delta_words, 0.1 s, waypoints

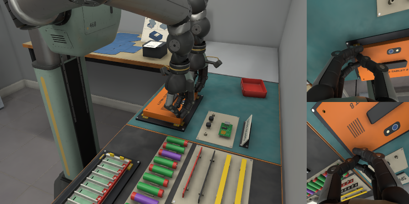R 77 412 644, 2 100 2, 81 -3 58, 2, tips 0 -5 141, 23 -4 142, 0 15 147, -23 -3 141. L 159 411 824, 2 100 1, -66 2 -75, 2, tips 0 5 141, 23 4 142, 0 -15 147, -23 3 142. Base. Camera 467, -1 50 86, 100 1 0

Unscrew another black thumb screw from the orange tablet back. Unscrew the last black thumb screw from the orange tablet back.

R right 1 down 2 away 1 ccw 30 close 2t500513493i500500499m500486494r500499500 L right 2 down 3 away 1 tipaway 1 ccw 30 close 2t500488494i500500500m500513495r500501500 B500500500
